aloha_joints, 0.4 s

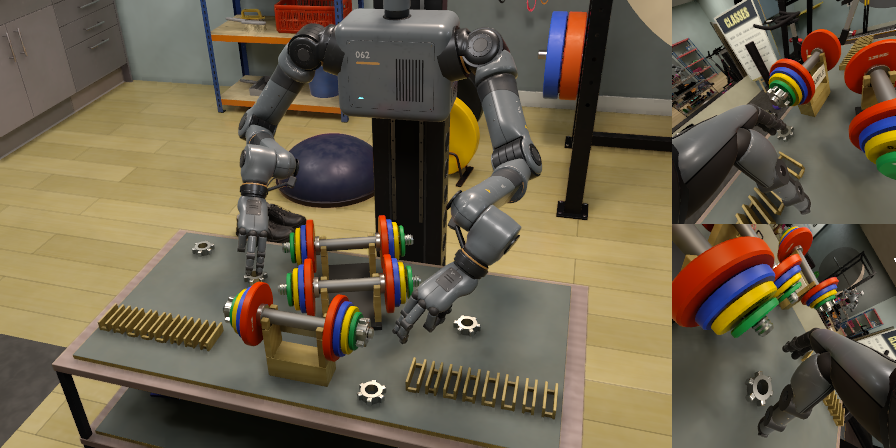R joints -4 39 -22 124 14 -65 13, 509 -241 832, 13 -19 -97, 92 38 5, 96, tips 16 -13 122, 29 106 123, 6 107 125, -13 40 67. L joints 41 27 -13 69 61 -72 -19, 699 196 876, -10 -22 -97, -81 59 -5, 96, tips 17 13 122, 29 -103 124, 6 -107 125, -13 -40 67. Torso joints 644. Base. Camera 1695 381 1727, -80 -28 -53, -29 95 -6
[0.722, 0.479, -0.225, 1.205, 1.060, -1.255, -0.333, 1.00, 0.017, 0.013, 0.122, 0.029, -0.103, 0.124, 0.006, -0.107, 0.125, -0.013, -0.040, 0.067, -0.061, 0.682, -0.385, 2.170, 0.236, -1.138, 0.219, 1.00, 0.016, -0.013, 0.122, 0.029, 0.106, 0.123, 0.006, 0.107, 0.125, -0.013, 0.040, 0.067, 0.644, 0.000, 0.000, 0.000]

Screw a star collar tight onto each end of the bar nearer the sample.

[0.711, 0.487, -0.217, 1.216, 1.061, -1.256, -0.330, 1.00, 0.017, 0.013, 0.122, 0.029, -0.107, 0.123, 0.006, -0.107, 0.125, -0.013, -0.040, 0.067, -0.048, 0.676, -0.396, 2.164, 0.230, -1.146, 0.222, 1.00, 0.017, -0.013, 0.122, 0.029, 0.107, 0.124, 0.006, 0.107, 0.125, -0.013, 0.040, 0.067, 0.644, 0.000, 0.000, -0.017]
